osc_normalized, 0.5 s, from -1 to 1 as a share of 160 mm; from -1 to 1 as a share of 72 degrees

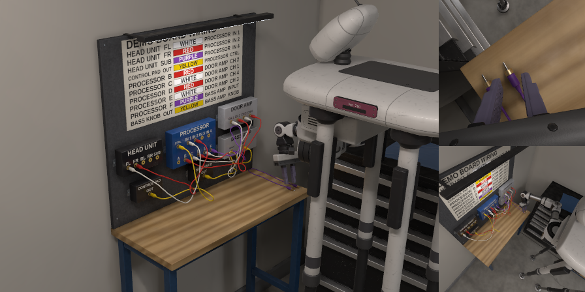R 595 -332 42, -33 14 -94, 37 93 1, 26. Camera -781 1483 1117, 65 -66 -38, -71 -71 0

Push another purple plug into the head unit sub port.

[-0.005, 0.006, -0.133, -0.004, 0.005, 0.007, 0.52]
